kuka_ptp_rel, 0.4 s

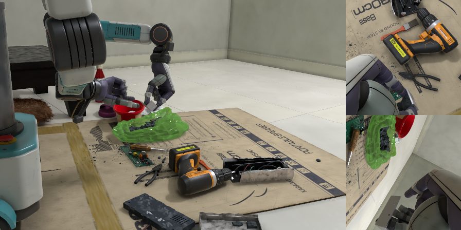R joints 37 14 -92 82 -77 -57 24, 410 110 241, 94 -16 -29, 15 99 -4, 53, tips 15 -2 122, 16 96 121, 6 36 87, -9 31 78, -18 32 71. L joints 36 20 -28 89 35 -88 37, 469 106 230, -67 -28 -69, -71 -2 70, 3, tips 16 -30 122, 16 -63 122, 7 -33 70, -8 -29 64, -17 -31 56. Torso joints 7. Camera 131 -955 530, 35 89 -29, 94 -35 3

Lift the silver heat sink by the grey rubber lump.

R: PTP_REL {A1 1.89, A2 0.05, A3 -1.40, A4 -2.31, A5 -1.83, A6 2.36, A7 -1.47}
R: GRIP(53.2)
L: PTP_REL {A1 2.20, A2 -1.81, A3 -1.58, A4 -2.94, A5 2.11, A6 -1.63, A7 -3.44}
L: GRIP(0.0)
